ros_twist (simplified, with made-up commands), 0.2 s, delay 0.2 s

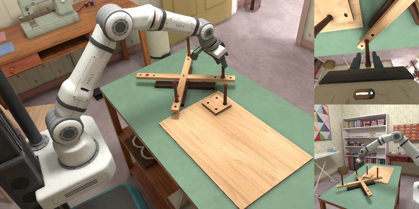R 770 32 147, 43 2 -90, -5 100 0, 34. Base. Camera 115 -828 873, 26 71 -65, 88 -45 -14

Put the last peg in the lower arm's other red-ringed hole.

twist: {linear: {x: -0.127, y: -0.177, z: 0.007}, angular: {x: 0.00, y: 0.05, z: -0.27}}
gripper: {position: 0.034}
cmd_vel: {linear: {x: 0.000, y: 0.000}, angular: {z: 0.00}}
